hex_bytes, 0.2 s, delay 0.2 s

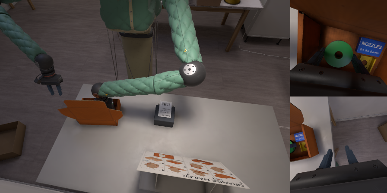R -572 815 597, -2 94 -34, -100 0 5, 40. L -272 931 516, 0 99 -14, -100 0 4, 82. Base. Camera 959, -2 82 57, 100 3 0

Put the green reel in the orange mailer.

800800800800800800A237FC8008208087FC8001EE800800800
